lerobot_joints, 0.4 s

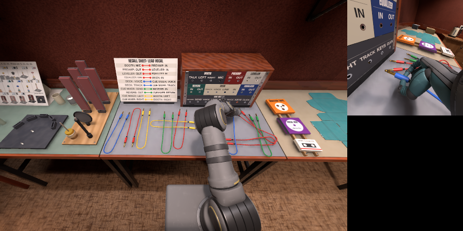R joints -15 60 -41 85 -18 15 122, 615 -221 47, 53 -3 -85, -6 -100 0, 2, tips 15 28 90, 15 48 91, 5 38 52. Torso joints 560. Base. Head 0 49. Camera 18 159 710, 66 0 -75, 0 -100 0
{"j1.pos": -15.2, "j2.pos": 60.0, "j3.pos": -41.0, "j4.pos": 85.0, "j5.pos": -17.8, "j6.pos": 14.8, "j7.pos": 121.5, "grip.pos": 3, "thumb_x.pos": 14.8, "thumb_y.pos": 27.9, "thumb_z.pos": 90.1, "index_x.pos": 15.4, "index_y.pos": 47.7, "index_z.pos": 91.4, "middle_x.pos": 5.4, "middle_y.pos": 38.2, "middle_z.pos": 52.4, "t1.pos": 560.0, "forward.pos": 0.0, "left.pos": 0.0, "turn_left.pos": 0.0, "pan.pos": -0.1, "tilt.pos": 48.8}

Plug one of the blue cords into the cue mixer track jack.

{"j1.pos": -7.5, "j2.pos": 63.8, "j3.pos": -35.5, "j4.pos": 73.2, "j5.pos": -17.8, "j6.pos": 18.1, "j7.pos": 116.4, "grip.pos": 0, "thumb_x.pos": 15.9, "thumb_y.pos": 35.0, "thumb_z.pos": 87.0, "index_x.pos": 17.4, "index_y.pos": 39.7, "index_z.pos": 86.4, "middle_x.pos": 5.4, "middle_y.pos": 38.2, "middle_z.pos": 52.3, "t1.pos": 560.1, "forward.pos": -0.1, "left.pos": -0.1, "turn_left.pos": 0.0, "pan.pos": -0.1, "tilt.pos": 48.8}
